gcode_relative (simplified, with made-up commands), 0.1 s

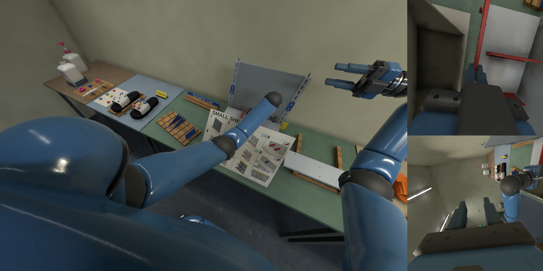R 681 -136 519, 3 100 -7, 4 -7 -100, 40. L 685 81 163, 5 35 -93, 100 -1 5, 7. Base. Camera 97 35 746, 54 30 -79, 48 -88 0

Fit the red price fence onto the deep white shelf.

T2 G91 G1 X-1.9 Y-2.2 Z-1.2 A0.0 B0.2 C0.1 S0.4
